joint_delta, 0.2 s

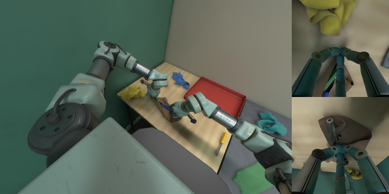R joints 67 8 -85 99 -148 86 103, 453 126 37, 17 37 -91, -79 60 10, 0, tips 0 -7 148, 4 3 147, -7 4 147. L joints 89 47 -115 112 -149 100 84, 479 334 35, 16 37 -92, 70 61 37, 2, tips 0 8 148, 7 -5 147, -9 -5 146. Torso joints 362. Base. Camera 85 51 591, 49 41 -77, 64 -77 0

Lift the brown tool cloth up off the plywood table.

Rt500512493i487491491m515492491 L500500500500500500500498t500486492i485510490m514508492 B500500500
